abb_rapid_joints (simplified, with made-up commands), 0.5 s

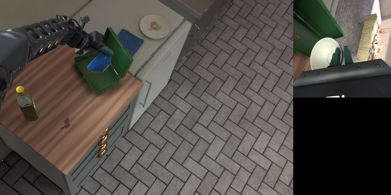R joints -22 36 -2 97 -64 48 -154, 953 67 242, 50 -54 -67, 42 -52 74, 13. Camera 363 -348 1326, 43 15 -89, 58 -80 14
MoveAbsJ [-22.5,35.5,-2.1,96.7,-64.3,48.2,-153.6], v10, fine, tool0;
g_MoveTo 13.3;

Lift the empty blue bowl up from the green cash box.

Stop;
